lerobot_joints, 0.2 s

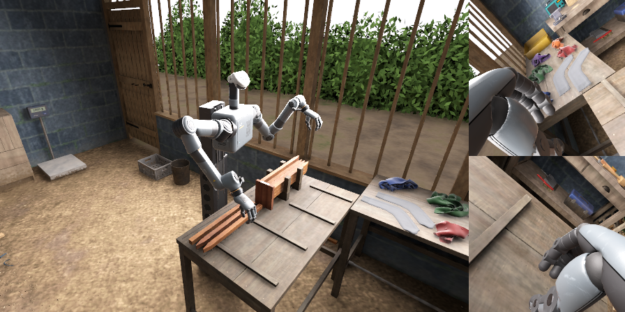R joints 52 122 -115 132 -19 -23 121, 355 -428 919, 0 -1 -100, 97 -23 0, 33, tips 17 22 124, 26 71 125, 6 72 124, -15 71 121. L joints 8 37 28 136 52 -100 6, 478 377 1169, 19 -4 -98, -96 18 -19, 32, tips 17 -23 123, 26 -71 125, 6 -71 124, -15 -72 121. Torso joints 728. Base. Camera 804 -1440 1815, -41 80 -44, 89 46 0
{"right_j1.pos": 51.9, "right_j2.pos": 121.8, "right_j3.pos": -114.7, "right_j4.pos": 131.8, "right_j5.pos": -18.7, "right_j6.pos": -23.1, "right_j7.pos": 120.8, "right_grip.pos": 34, "right_thumb_x.pos": 17.3, "right_thumb_y.pos": 22.0, "right_thumb_z.pos": 123.8, "right_index_x.pos": 25.7, "right_index_y.pos": 71.1, "right_index_z.pos": 124.8, "right_middle_x.pos": 5.6, "right_middle_y.pos": 71.6, "right_middle_z.pos": 124.4, "right_ring_x.pos": -14.8, "right_ring_y.pos": 71.5, "right_ring_z.pos": 121.1, "left_j1.pos": 8.1, "left_j2.pos": 37.0, "left_j3.pos": 27.9, "left_j4.pos": 135.7, "left_j5.pos": 52.3, "left_j6.pos": -99.7, "left_j7.pos": 6.0, "left_grip.pos": 33, "left_thumb_x.pos": 16.6, "left_thumb_y.pos": -22.5, "left_thumb_z.pos": 123.3, "left_index_x.pos": 25.7, "left_index_y.pos": -70.9, "left_index_z.pos": 124.6, "left_middle_x.pos": 5.6, "left_middle_y.pos": -71.2, "left_middle_z.pos": 124.1, "left_ring_x.pos": -14.8, "left_ring_y.pos": -71.9, "left_ring_z.pos": 121.1, "t1.pos": 727.7, "forward.pos": 0.0, "left.pos": 0.0, "turn_left.pos": 0.0}

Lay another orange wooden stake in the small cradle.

{"right_j1.pos": 53.9, "right_j2.pos": 123.6, "right_j3.pos": -125.0, "right_j4.pos": 132.4, "right_j5.pos": -36.7, "right_j6.pos": -24.8, "right_j7.pos": 133.1, "right_grip.pos": 34, "right_thumb_x.pos": 17.2, "right_thumb_y.pos": 22.1, "right_thumb_z.pos": 123.8, "right_index_x.pos": 25.3, "right_index_y.pos": 71.2, "right_index_z.pos": 124.8, "right_middle_x.pos": 5.6, "right_middle_y.pos": 71.6, "right_middle_z.pos": 124.4, "right_ring_x.pos": -15.2, "right_ring_y.pos": 70.8, "right_ring_z.pos": 121.0, "left_j1.pos": 8.3, "left_j2.pos": 37.2, "left_j3.pos": 27.6, "left_j4.pos": 135.6, "left_j5.pos": 52.2, "left_j6.pos": -99.7, "left_j7.pos": 6.2, "left_grip.pos": 34, "left_thumb_x.pos": 16.7, "left_thumb_y.pos": -22.2, "left_thumb_z.pos": 123.3, "left_index_x.pos": 25.3, "left_index_y.pos": -71.2, "left_index_z.pos": 124.7, "left_middle_x.pos": 5.6, "left_middle_y.pos": -71.4, "left_middle_z.pos": 124.2, "left_ring_x.pos": -15.2, "left_ring_y.pos": -72.3, "left_ring_z.pos": 121.2, "t1.pos": 727.1, "forward.pos": 0.0, "left.pos": 0.0, "turn_left.pos": 0.0}
